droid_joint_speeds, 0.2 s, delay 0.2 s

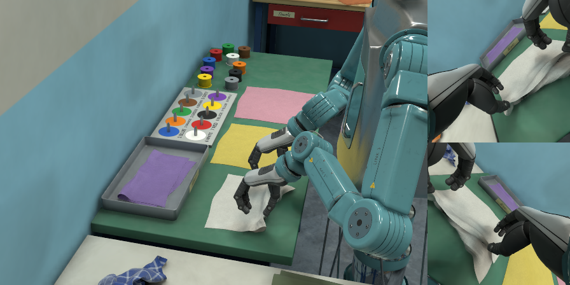R joints 19 13 -72 117 -19 -96 68, 316 -1 54, 5 0 -100, 100 1 5, 29, tips 15 25 125, 21 69 125, 4 69 126. L joints 11 45 -56 133 -5 -75 61, 325 158 57, 5 0 -100, -99 14 -5, 29, tips 15 -24 125, 21 -68 125, 4 -69 125. Torso joints 390. Base. Camera 229 1361 917, 15 -86 -49, -98 -18 2

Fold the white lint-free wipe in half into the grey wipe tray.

[0.12, -0.01, 0.23, -0.18, 0.20, 0.06, -0.09, 0.69, 0.000, 0.000, 0.000, 0.000, 0.000, 0.000, 0.000, 0.000, 0.000, 0.23, -0.22, 0.09, -0.29, 0.19, -0.13, -0.10, 0.69, 0.000, 0.000, 0.000, 0.000, 0.000, 0.000, 0.000, 0.000, 0.000, 0.000, 0.000, 0.000, 0.00]
